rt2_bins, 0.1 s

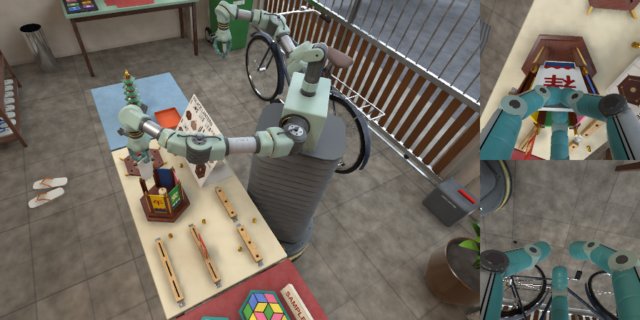R 530 -431 376, 0 0 -100, 44 -90 0, 24, tips 0 -20 147, 17 10 147, -17 10 147. L 627 370 287, 0 1 -100, 28 -96 -1, 0, tips 0 7 145, 5 -1 145, -9 -5 146. Base. Camera 77 1048 1241, 13 -64 -76, -96 -27 7

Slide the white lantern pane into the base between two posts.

0 128 128 128 128 128 128 211 128 128 128 128 128 128 128 128 128 128 128 112 128 128 128 205 128 128 128 128 128 128 128 128 128 128 128 128
